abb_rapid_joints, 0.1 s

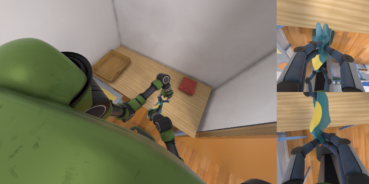R joints -51 -23 127 10 -59 131, 321 27 262, 42 0 -91, -1 -100 0, 0, tips 0 -11 143, 12 5 146, -12 2 146. L joints -17 9 99 43 -102 122, 449 26 262, -21 0 -98, -1 -100 0, 0, tips 0 9 144, 12 -7 146, -12 -8 146. Torso joints 836. Base. Camera 84 33 1022, 38 25 -89, 55 -84 0
T_ROB_R: MoveAbsJ [-50.8,-22.8,126.9,10.0,-59.1,130.6], vmax, fine, tool0;
T_ROB_R: g_MoveTo 0.0;
T_ROB_R: Set_thumb [0.0,-11.5,143.5];
T_ROB_R: Set_index [11.5,5.1,146.2];
T_ROB_R: Set_middle [-11.5,2.5,146.2];
T_ROB_L: MoveAbsJ [-16.5,8.9,98.7,42.6,-101.6,121.9], vmax, fine, tool0;
T_ROB_L: g_MoveTo 0.0;
T_ROB_L: Set_thumb [0.0,9.3,143.5];
T_ROB_L: Set_index [11.5,-7.2,145.8];
T_ROB_L: Set_middle [-11.5,-7.6,145.7];
Set_torso [836.1];
Set_base [0.0,0.0,0.0];

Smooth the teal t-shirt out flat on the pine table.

T_ROB_R: MoveAbsJ [-50.8,-22.6,126.7,10.0,-59.1,130.7], vmax, fine, tool0;
T_ROB_R: Set_thumb [0.0,8.6,133.0];
T_ROB_R: Set_index [11.5,-12.7,136.8];
T_ROB_R: Set_middle [-11.5,-14.4,136.9];
T_ROB_L: MoveAbsJ [-16.4,9.0,98.5,42.7,-101.7,121.8], vmax, fine, tool0;
T_ROB_L: Set_thumb [0.0,-9.7,133.6];
T_ROB_L: Set_index [11.5,9.1,138.2];
T_ROB_L: Set_middle [-11.5,8.2,138.1];
Set_base [49.4,34.3,0.0];
